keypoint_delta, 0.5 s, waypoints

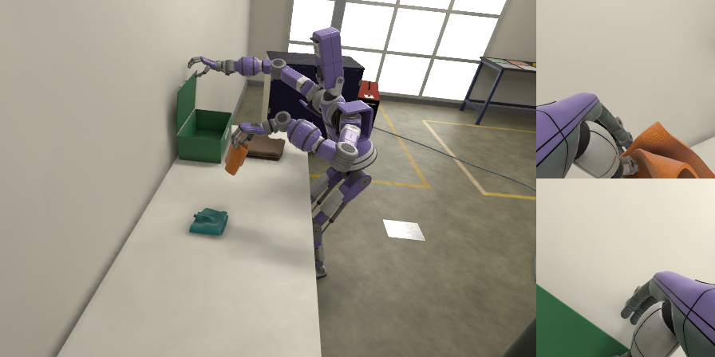R -386 583 1993, -79 56 -25, -53 -83 -17, 50, tips 15 14 124, 21 79 125, 4 79 125, -12 80 122. L -75 678 1305, -51 86 -6, 85 51 12, 5, tips 15 -36 125, 23 -56 126, 5 -55 126, -12 -48 122. Base. Camera 991, 5 54 84, 100 -9 0

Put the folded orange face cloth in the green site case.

R500501499503503501498495500t500500500i500500500m500500500r500500500 L497496504496497497504502497t505462481i497523489m500512494r500504498 B500500500
